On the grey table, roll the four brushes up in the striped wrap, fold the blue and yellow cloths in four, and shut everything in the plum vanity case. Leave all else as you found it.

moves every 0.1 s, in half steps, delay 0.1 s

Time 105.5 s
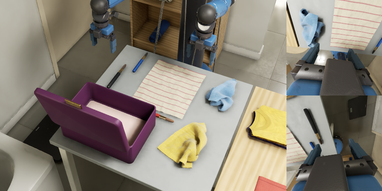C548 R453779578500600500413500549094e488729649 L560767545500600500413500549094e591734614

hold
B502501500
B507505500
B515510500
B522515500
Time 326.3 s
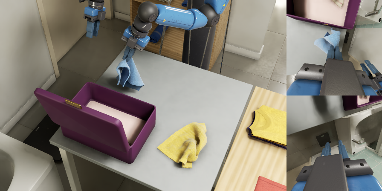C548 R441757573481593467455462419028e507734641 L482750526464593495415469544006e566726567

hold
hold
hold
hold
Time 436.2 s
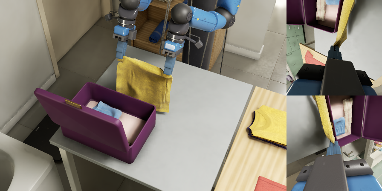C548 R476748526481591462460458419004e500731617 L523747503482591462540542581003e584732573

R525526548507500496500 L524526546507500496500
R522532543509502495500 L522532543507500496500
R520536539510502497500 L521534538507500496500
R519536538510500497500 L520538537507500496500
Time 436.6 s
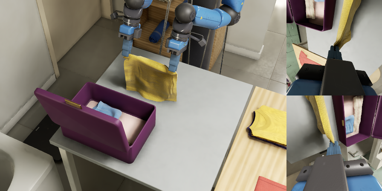C548 R482755537484593468458464417004e503733628 L529755514484593467542536583003e592734581

R519538538507500496500 L519540538510500497500
R519540538507500496500 L519540538510500497500
R518542536509500495500 L520542535509500495500
R517542534509500495500 L520544535509500495500
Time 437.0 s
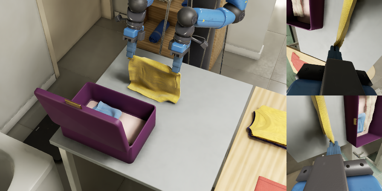C548 R485763544486595473457470415004e504734634 L532763521486595473543530585003e597734585

R517542534509500495500 L517542534509500495500
R519542538509500495500 L517540534509500495500
R519540538509500495500 L520538537509500495500
R520536539509500495500 L521536541507500496500
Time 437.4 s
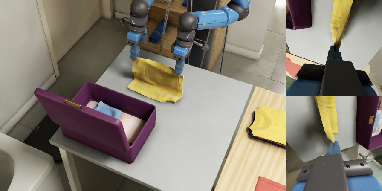C548 R489772552489597479456477413004e505734641 L536772529490597479543523587003e602734589

R521534541507500496500 L521536541507500496500
R521532541507500496500 L521534541508500498500
R522532543507500496500 L522530543508500498500
R523530545507500496500 L524530544507500496500
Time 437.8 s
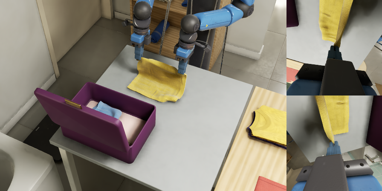C548 R494780561492599485456483412004e506734648 L541780538492598484544517588003e608733594

R523528545507500496500 L523528542507500496500
R523528545507500496500 L523528545507500496500
R523528545508500498500 L523528545507500496500
R523526545508500498500 L523526545507500496500
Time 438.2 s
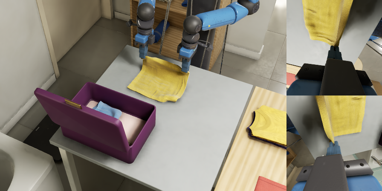C548 R499786571495599490455488411004e506733656 L546786548495599489544512589003e615732598

R523526545507500496500 L523526545507500496500
R520524539505500497500 L521524541505500497500
R517520534505500497500 L517520534506500499500
R512514525 L511514524
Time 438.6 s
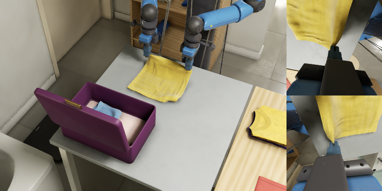C548 R503792580496600494455493411004e505731663 L551792557497600494544507589003e621730600

R508508514 L508508514503500498500
R504504507502500499500 L504504507
hold
hold
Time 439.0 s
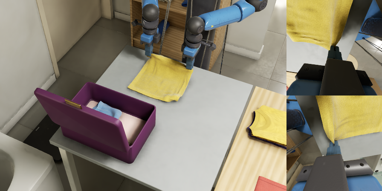C548 R505794583498600496455495411004e504730666 L552794560498600496544505589003e624730600

hold
hold
R502496503 L502496503
R504494507502500499500 L505494509
R509490516 L509490516502500499500
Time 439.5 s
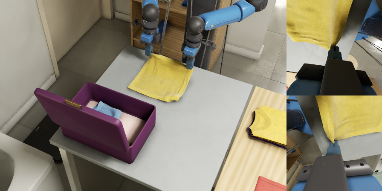C548 R505793584498600496455495411004e504730666 L553793560498600496545505589003e624730600

R512484521503500498500 L511484519503500498500
R512478521 L512480521503500498500
R508476518503500498500 L511476519503500498500
R505472513 L507472512
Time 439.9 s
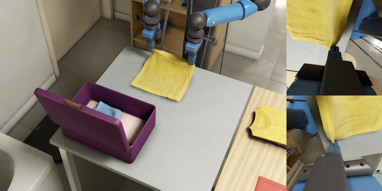C548 R507789588499600498455497411004e503730669 L555789564499600497545503589003e627729601

R504470507 L503468505
R502472503 L501470502
R501476502 L501476502
R500482500 L501484502
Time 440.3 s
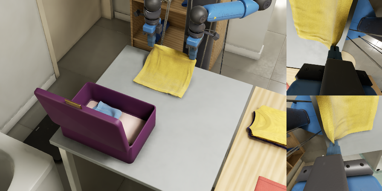C548 R508783589499600498455498411004e503729670 L555783566499600498545502590003e628728601

R500488500 L500490500
L500494500
hold
hold
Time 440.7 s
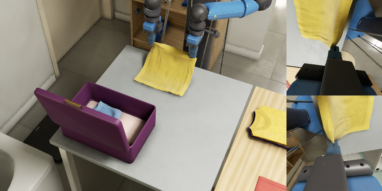C548 R508781590499600498455498411004e503729670 L556781566499600498545502590003e628728600

hold
R499502494502500499500 L498502497502500499500
R496504489503500498500 L496504489503500498500
R492506477505498497500 L495508478505500497500
R490510469507498496500 L490512469505498497500
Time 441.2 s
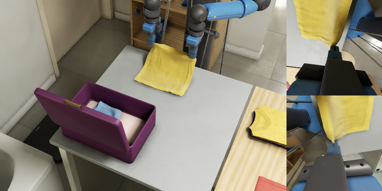C548 R508782588500600500455499411004e503730668 L555781565500600499545501589003e626729601

R487512464507500496500 L488512466507498496500
R486514462508500498500 L487512464509500495500
R487512464510500497500 L487512464509500495500
R487510464510500494500 L488510466509500495500
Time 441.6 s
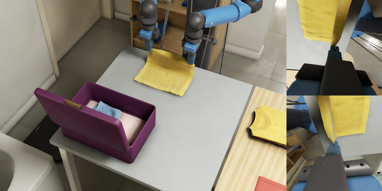C548 R505784581502600505456506410004e505732657 L553784558503600505544494590003e617731599

R485508465510500494500 L485508465511500496500
R485508465511498496500 L485508465511500496500
R485508465513500495500 L485508465512498493500
R485508465512500493500 L485508465512498493500
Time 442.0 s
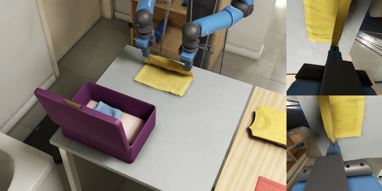C548 R502787573506599513457515411004e505734644 L550786550506599513544485589003e607734594

R483508466512500493500 L484508463512500493500
R483510466513500495500 L483510466512500493500
R484512468515500494500 L484512468514500492500
R484516468514500492500 L487514468514500492500
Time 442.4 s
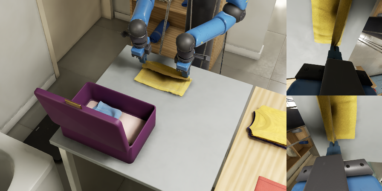C548 R498789565511597523458526413004e504734630 L546789542511597523542474587003e596734584

R485520469514500492500 L488518470515500494500
R487522473515500494500 L486524471515500494500
R488524475517500493500 L485526474516500491500
R489528476516500491500 L487528477516500491500
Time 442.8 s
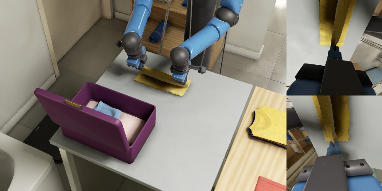C548 R495793558516592534460538417004e500731616 L543793535516593534540462583003e587732574

R492530482514500492500 L492528482514500492500
R493528488513500495500 L496528489513500495500
R497524495510500497500 L497524495510500497500
R501520502505500497500 L500520500505500497500
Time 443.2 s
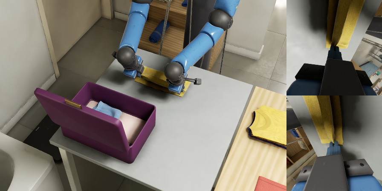C548 R493800554522587545462550422004e497726603 L541799531522587545538450578003e579729564

R502514503503500498500 L502514503503500498500
R501506502 L501508502
hold
R500502500
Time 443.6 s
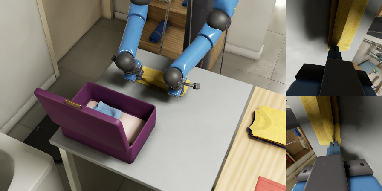C548 R493803554523585548463553424004e496724599 L541803531523585548537447576003e577727561

hold
hold
hold
R501502502500500500526 L501500502502500499526
hold
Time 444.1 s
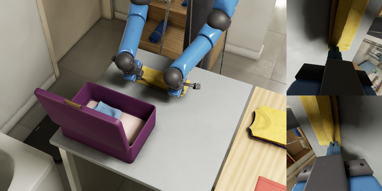C548 R493803554523585548463553424004e496724598 L541803531523585547537447577003e577727561

hold
R498500501
hold
hold
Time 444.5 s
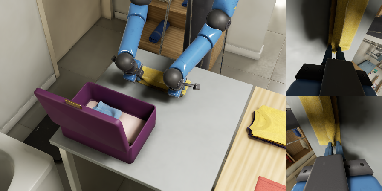C548 R493803554523585548463553424021e496724599 L541803531523585548537447576025e576727561

hold
hold
hold
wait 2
R501500502497500502500 L500500500495500503500
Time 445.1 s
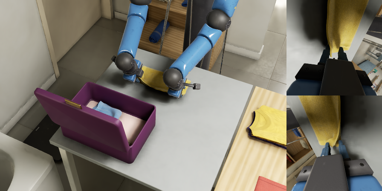C548 R493803554523585548463553424030e496724599 L541803531523585548537447576029e576727560

R501502502493500504500 L500500500491500505500
R502502503488500507500 L501502502487500505500
R502502503483500507500 L501502502483500507500
R500504504483500507500 L500502500484500509500
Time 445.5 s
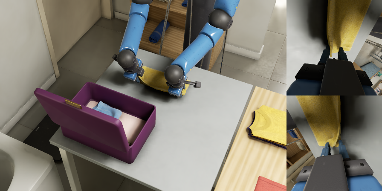C548 R493804554520589542461546420030e497726603 L541804531520589541539454580029e579729564

R499504498483500510500 L499502498484500509500
R495504491483500510500 L498504492482500508500
R492504486485500506500 L494504485483500507500
R489502481487500505500 L490502483488500507500
